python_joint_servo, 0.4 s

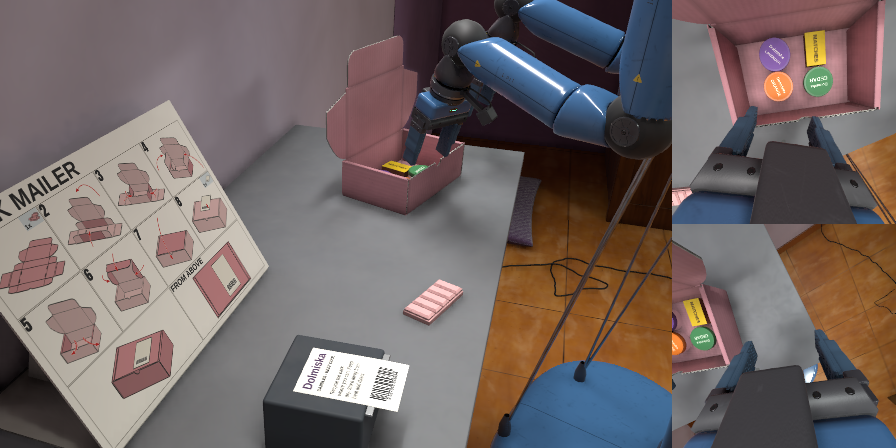R joints -16 1 110 -4 -96 15, 476 -117 122, 26 0 -97, 0 -100 1, 84. L joints -11 -7 113 0 -91 -7, 445 144 101, 27 -6 -96, -30 -95 -3, 73. Torso joints 739. Base. Camera -113 1183 575, 52 -71 -47, -80 -60 1
right.servo_j([-0.286, 0.017, 1.913, -0.077, -1.681, 0.265])
right.gripper.move(0.084)
left.servo_j([-0.189, -0.115, 1.980, 0.007, -1.582, -0.121])
left.gripper.move(0.073)
torso.move(0.739)
base.move(0.000, 0.000, 0.000)

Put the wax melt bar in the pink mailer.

right.servo_j([-0.286, 0.017, 1.913, -0.078, -1.681, 0.265])
left.servo_j([0.064, -0.216, 2.051, 0.113, -1.616, -0.649])
